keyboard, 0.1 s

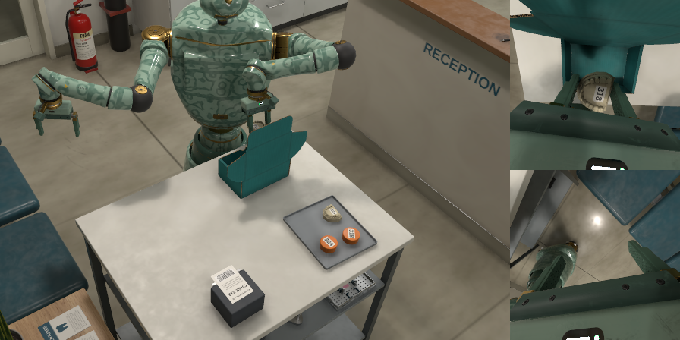R -601 1278 1480, 0 100 0, -100 0 -2, 110. L 85 1259 1519, 11 97 -21, -89 1 -45, 54. Base. Camera 1466, 4 69 72, 100 -5 0

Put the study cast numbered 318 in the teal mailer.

L> d1 f20 w1 q2 x11
